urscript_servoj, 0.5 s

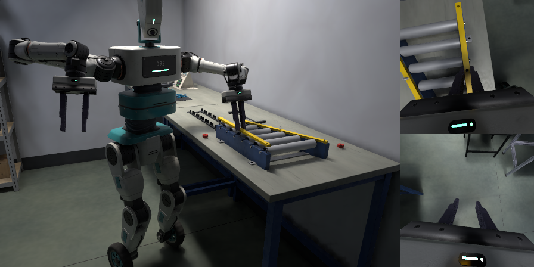R joints 51 112 -41 125 -94 80 55, 346 -526 218, 31 -29 -91, -57 -82 7, 52. L joints 77 41 -73 106 -110 86 40, 524 146 115, 31 -12 -94, -37 -93 0, 18. Torso joints 385. Base. Camera 1301 -924 523, -66 68 -32, 72 70 1
servoj([0.8860, 1.9579, -0.7124, 2.1868, -1.6447, 1.4044, 0.9575]) # right
rq_move(151) # right
servoj([1.3352, 0.7184, -1.2750, 1.8526, -1.9274, 1.4936, 0.7000]) # left
rq_move(220) # left
set_torso([0.385])
set_base([0.000, 0.000, 0.0000])

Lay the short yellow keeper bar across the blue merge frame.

servoj([1.2999, 0.7209, -1.2930, 1.8538, -1.9640, 1.4596, 0.7038]) # left
rq_move(237) # left
